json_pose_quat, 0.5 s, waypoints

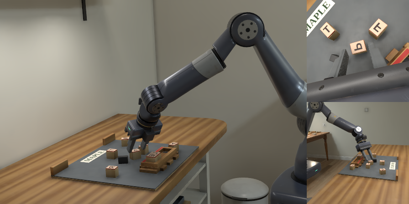R 603 204 54, 53 -23 -82, -40 -92 0, 43. Camera -229 1290 485, 56 -81 -20, -83 -56 -5
{"arm": {"position": [0.603, 0.204, 0.054], "rotation": [0.060, 0.933, -0.194, 0.298], "gripper": 0.043}}

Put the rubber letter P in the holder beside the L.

{"arm": {"position": [0.613, 0.199, 0.040], "rotation": [0.060, 0.932, -0.195, 0.298]}}
